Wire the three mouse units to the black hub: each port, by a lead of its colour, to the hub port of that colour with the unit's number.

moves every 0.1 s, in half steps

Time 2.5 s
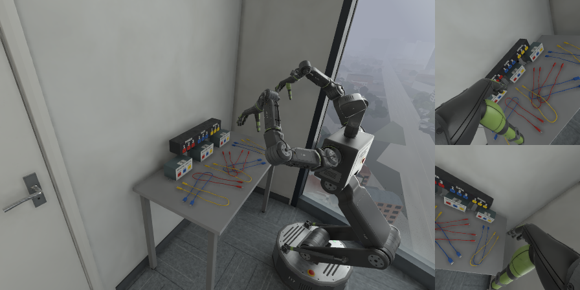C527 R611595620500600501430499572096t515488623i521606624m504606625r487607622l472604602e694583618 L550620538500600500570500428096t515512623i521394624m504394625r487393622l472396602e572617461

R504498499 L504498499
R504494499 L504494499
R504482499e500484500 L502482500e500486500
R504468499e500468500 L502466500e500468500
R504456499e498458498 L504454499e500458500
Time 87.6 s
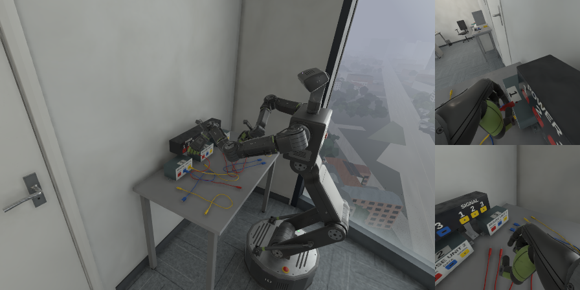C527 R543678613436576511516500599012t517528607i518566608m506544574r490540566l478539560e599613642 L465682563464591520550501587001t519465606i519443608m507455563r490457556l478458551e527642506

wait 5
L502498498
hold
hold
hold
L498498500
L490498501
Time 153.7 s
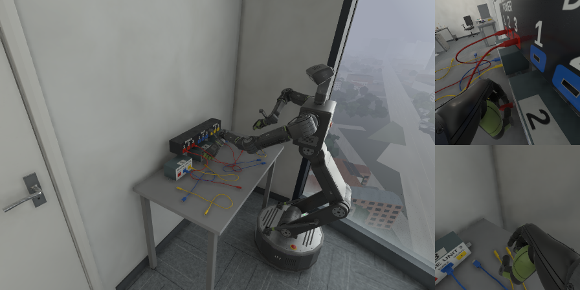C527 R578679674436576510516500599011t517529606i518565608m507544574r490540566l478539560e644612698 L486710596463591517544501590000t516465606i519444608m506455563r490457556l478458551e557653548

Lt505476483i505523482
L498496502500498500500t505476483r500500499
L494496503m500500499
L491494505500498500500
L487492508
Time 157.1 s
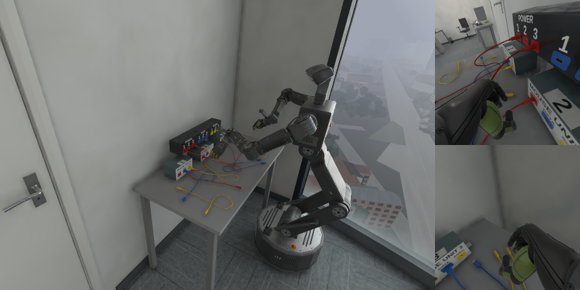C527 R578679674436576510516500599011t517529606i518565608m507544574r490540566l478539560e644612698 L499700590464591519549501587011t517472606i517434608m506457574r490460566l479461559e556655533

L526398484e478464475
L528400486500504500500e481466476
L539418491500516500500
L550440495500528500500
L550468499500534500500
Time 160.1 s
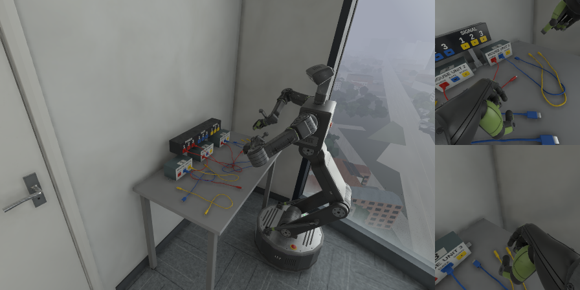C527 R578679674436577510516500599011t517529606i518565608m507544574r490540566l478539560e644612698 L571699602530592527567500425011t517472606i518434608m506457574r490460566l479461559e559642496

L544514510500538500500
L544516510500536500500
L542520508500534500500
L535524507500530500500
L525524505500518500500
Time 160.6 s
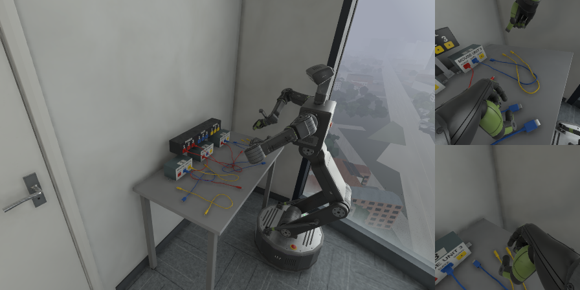C527 R578679674436576510516500599011t517529606i518565608m507544574r490540566l478539560e644612698 L581705604536592516540500408011t517472606i518434608m506457574r490460566l479461559e555642502

L514520502500508500500
L506510499
hold
hold
hold
L502498500
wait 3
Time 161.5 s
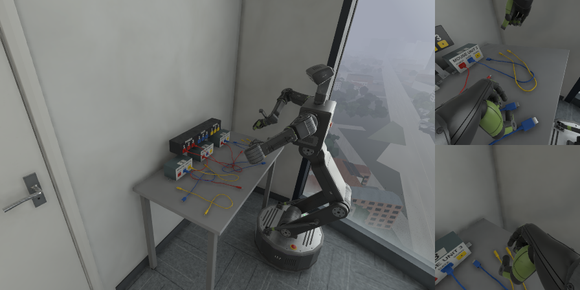C527 R578679674436576510516500599011t517529606i518565608m507544574r490540566l478539560e644612698 L582707605537592516539500408011t517472606i518434608m506457574r490460566l479461559e556643503

L503506504500502500500t500502500i500499500
L501514510500506500500
L502526516500508500500
L502534518500508500500
L502536512500506500500
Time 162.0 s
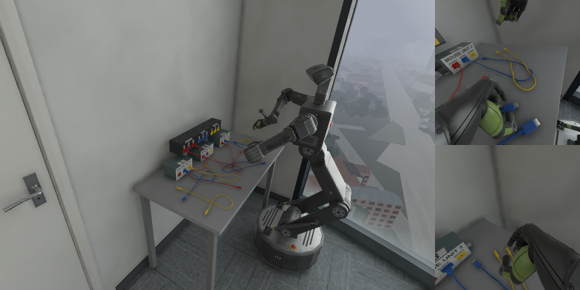C527 R578679674436577510516500599011t517529606i518565608m507544574r490540566l478539560e644612698 L582713608538591514534500406013t517473606i518433608m506457575r490460566l479461559e555645508

L501528504
L502518500
L502510498
L502506498
Lt499500501
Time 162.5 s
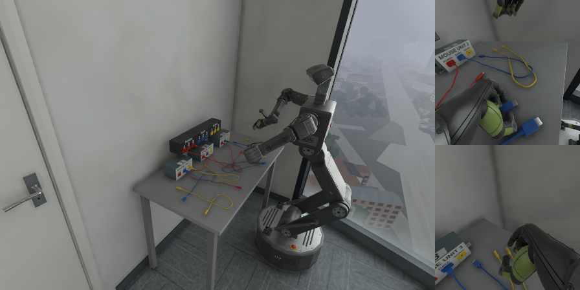C527 R578678674436576510516500599011t517529606i518565608m507544574r490540566l478539560e644612698 L582717608538591514533500405013t518473605i518433607m506457575r490460566l479461559e555647510

L502506498498500500500
hold
Li499499501
Lt499495501i500504501
L502504498
Li501505500
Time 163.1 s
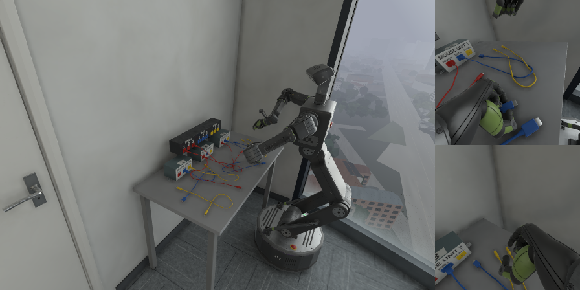C527 R578679674436576510516500599011t517529606i518565608m507544574r490540566l478539560e644612698 L582717608538592513532500405008t518470606i518436608m506457574r490460566l479461559e555646510

L502504498t500497500i501505500
Li501505500
Lt499500500i500502500
L502502498i500502499m500500499r500500499
L502498498t500496498i501504497m500500497r500500497l500500498
L502490498t500493497i501507496
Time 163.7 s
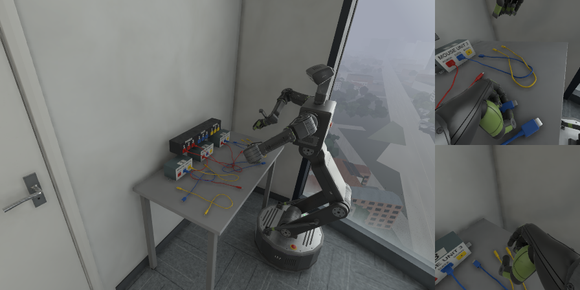C527 R578679674436576510516500599011t517529606i518565608m507544574r490540566l478539560e644612698 L582717608538592513532500405005t518469606i519440607m506457573r490459565l479461559e555647510

L500472498502496498500t500495498i500505498m500500497r500500497l501500497e493484495
L494450501503492494500t500497499m500500497r500500497
L482428499506484487500t500498499i501505499m500500497r500500497l501499498
L471412498508476483500m500500497r500500497l500500498
L467412496510472483500m500500497r500500497l500500498
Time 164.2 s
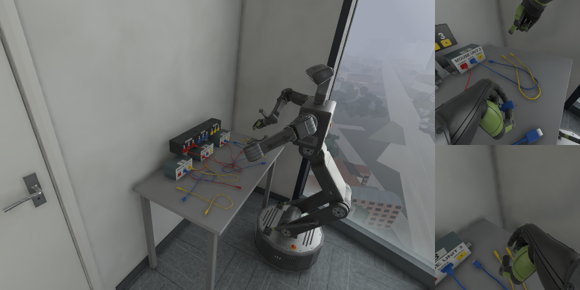C527 R578679674436576510516500599011t517529606i518565608m507544574r490540566l478539560e644612698 L579702609544587522544500410004t518468606i518440608m506456569r490460561l479460555e554640504

L467420496508470485500m500500497l500500498
L467440496506468487500
L465458497505468491500m500499498r499499499l500499499
L465472497503466495500t500497498i501505497m500499498l500499499
L467480496502464498500
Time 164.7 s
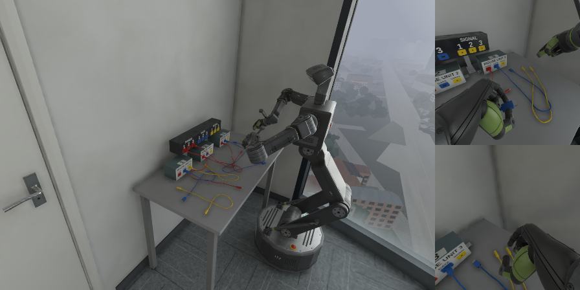C527 R578679674436576510516500599011t517529606i518565608m507544574r490540566l478539560e644612698 L569687608542581540569500427005t518468606i518440608m506456565r490459558l478459553e557638495

L467488494502464500500t500498499r500498499
L467492494500466500500e510514497
L467498496498466500500e505514503
L467500498498464502500e505520509
L469500498498464502500e506524511
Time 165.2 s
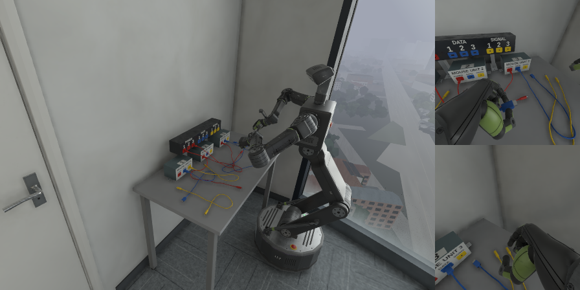C527 R578679674436577510516500599011t517529606i518565608m507544574r490540566l478539560e644612698 L558686607526581552589500454005t518468606i519440608m507455564r490457557l478459552e560643495

L469500498498464502500e502522516
L467502496498464502500
L469502498498464500500
L469500498498464500500
L469500498498466500500
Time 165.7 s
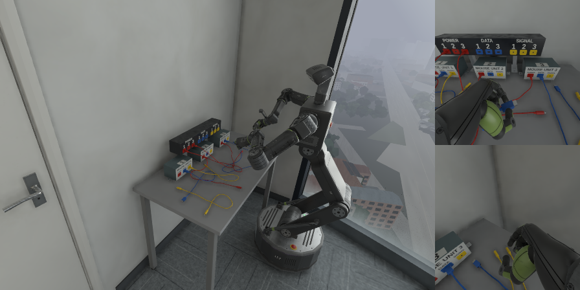C527 R578679674436577510516500599011t517529606i518565608m507544574r490540566l478539560e644612698 L549686606507582556599500487005t518468606i519440608m507455564r490457557l478459552e560649500

L467502498496466501500
L467502498496464501500
L469502498496464501500e497518539
L467502498498464500500e496514541
L468500500498464500500e498514541
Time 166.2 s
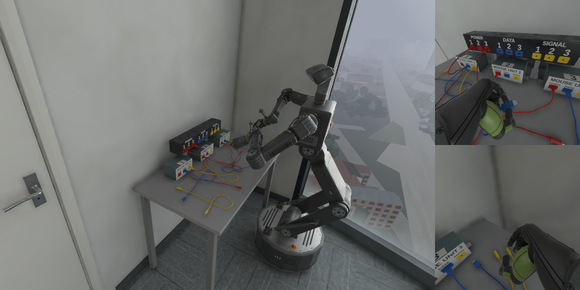C527 R578679674436576510516500599011t517529606i518565608m507544574r490540566l478539560e644612698 L539687606489584554598500521005t518468606i519440608m507455564r490457557l478459552e559654510

L468500500498466500500e500514542
L467500498498466500500e500512544
L467502498496464501500
L468500500498464498500
L466500501498464498500
